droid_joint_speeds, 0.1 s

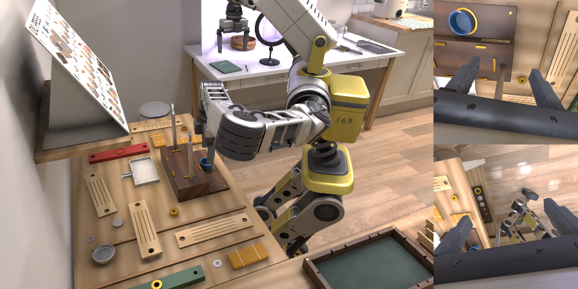R joints 151 66 -124 103 -63 108 -93, 360 -350 1131, 0 0 -100, -79 -61 0, 110. L joints 122 58 -114 132 -78 80 95, 330 201 971, 6 -1 -100, -42 91 -4, 76. Torso joints 377. Base. Camera 134 975 1539, 18 -81 -56, -97 -22 2

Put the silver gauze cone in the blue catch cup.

[-0.01, 0.00, 0.00, -0.01, 0.00, 0.00, -0.01, 0.00, 0.16, 0.96, 0.01, 0.08, -0.16, 0.42, -1.07, 0.31, 0.000, 0.000, 0.000, 0.00]
